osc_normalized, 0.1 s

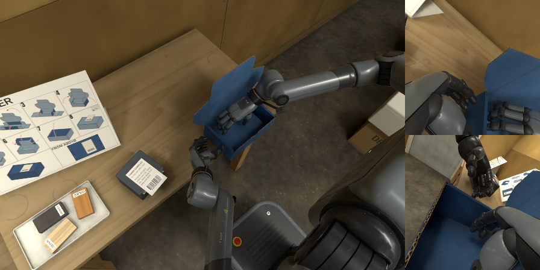R 483 -33 841, 2 11 -99, 23 97 12, 84, tips 16 -3 124, 28 96 124, 6 97 124, -17 97 121. L 456 104 897, 16 -94 -31, -87 -28 41, 52, tips 17 -12 123, 27 -80 124, 6 -81 125, -16 -81 121. Base. Camera 200 406 1694, 34 -33 -88, -62 -78 5

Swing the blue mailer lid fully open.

[-0.006, -0.011, 0.008, -0.004, 0.001, -0.073, -0.74, 0.000, 0.000, 0.000, 0.000, 0.000, 0.000, 0.000, 0.000, 0.000, 0.000, 0.000, 0.000, 0.000, 0.000, 0.000, 0.000, 0.000, 0.000, -0.08, 0.000, 0.000, 0.000, 0.000, 0.000, 0.000, 0.000, 0.000, 0.000, 0.000, 0.000, 0.000, 0.000, 0.000, 0.000]
